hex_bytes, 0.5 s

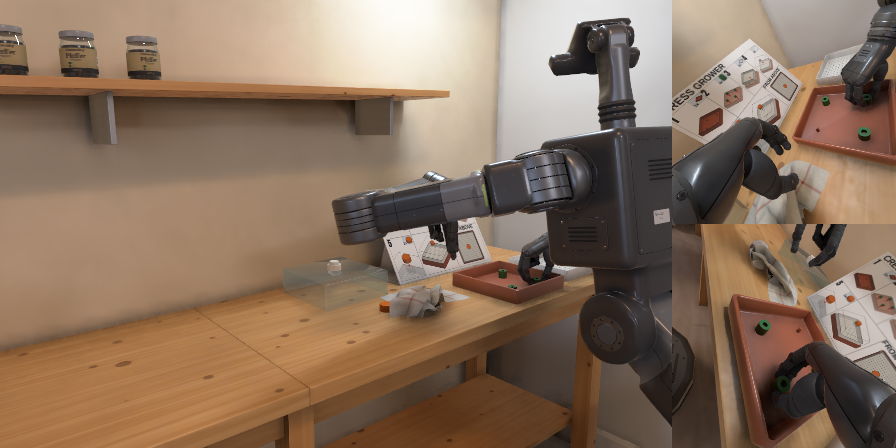R 552 435 1414, 0 100 0, -99 0 13, 16, tips 15 30 125, 24 62 126, 6 61 125, -10 42 56, -22 42 51. L 301 327 1343, 17 98 7, -16 10 -98, 35, tips 15 -21 125, 24 -72 126, 7 -72 125, -10 -41 66, -22 -39 59. Base. Camera 1156, 0 18 98, 100 2 0

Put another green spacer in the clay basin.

7FB7F97B2800800800CDC7ED77981C80C86381680284880F800800800800800800800800800800800800A27800800800800800800800800800800800800800800800800800800
